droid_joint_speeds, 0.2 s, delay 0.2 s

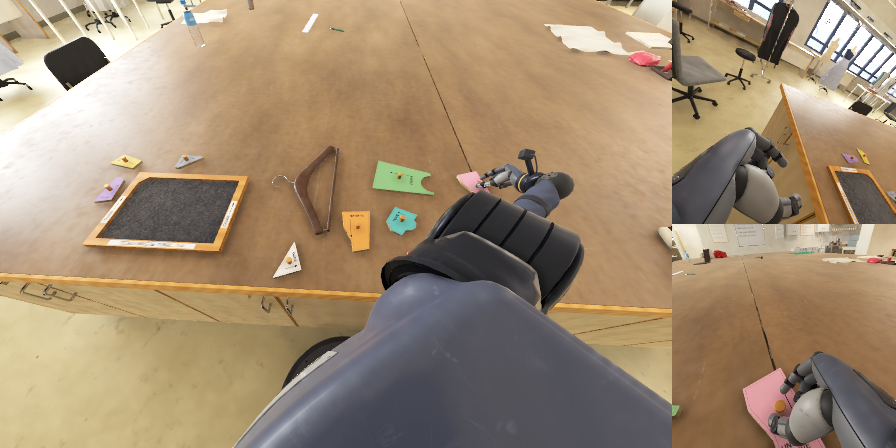R joints -6 33 98 69 44 -73 -4, 159 -808 37, 62 10 -78, 17 -99 0, 15, tips 15 26 125, 15 69 126, 6 43 74, -10 40 66, -21 39 60. L joints 0 27 44 127 54 -80 62, 469 424 247, 63 -62 -47, -66 -74 11, 23, tips 15 -20 124, 15 -73 125, 6 -44 74, -10 -40 66, -22 -39 60. Torso joints 675. Base. Camera 102 -50 595, 41 -39 -82, -69 -72 0

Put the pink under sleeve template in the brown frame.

[0.00, 0.00, 0.00, -0.05, 0.01, 0.03, -0.04, 0.97, 0.000, 0.015, 0.000, 0.003, -0.018, 0.001, 0.000, 0.000, 0.000, 0.000, 0.000, 0.000, 0.000, 0.000, 0.000, 0.00, 0.00, 0.00, 0.00, 0.00, 0.00, 0.00, 0.76, 0.000, 0.000, 0.000, 0.000, 0.000, 0.000, 0.000, 0.000, 0.000, 0.000, 0.000, 0.000, 0.000, 0.000, 0.000, 0.000, 0.000, 0.000, 0.00]
